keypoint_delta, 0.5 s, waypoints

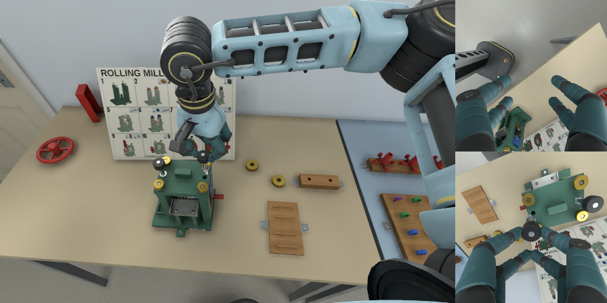R -43 370 303, 4 100 8, -94 1 35, 18, tips 19 -17 130, 19 18 131, -19 6 127, -19 -6 127. L -459 358 85, 1 100 0, -72 1 70, 56, tips 19 36 131, 19 -36 131, -19 -36 131, -19 36 131. Base. Camera 1485, 0 78 62, 100 0 0

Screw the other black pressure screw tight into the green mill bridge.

R497513499482500508510499495t500515494i500475488m500490495r500510494 L501499500497501503504501497t500500500i500500500m500500500r500501500
